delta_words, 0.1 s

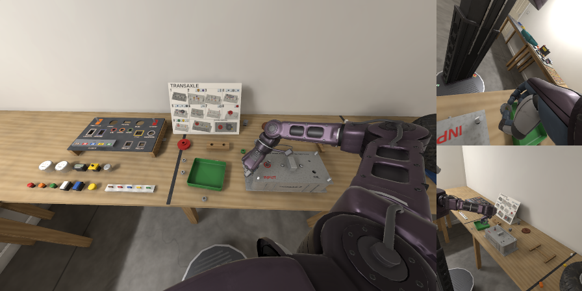R 132 529 296, -1 100 1, -77 0 -64, 6, tips 15 25 90, 15 51 92, 5 37 54, -9 35 48, -18 35 44. Base. Head -20 50. Camera 671, 0 77 64, 100 0 0

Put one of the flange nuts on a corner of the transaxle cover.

R right 31 up 3 near 2 ccw 3 close 6t501504498i500496498m500500500r500500500l500500500 B500500500
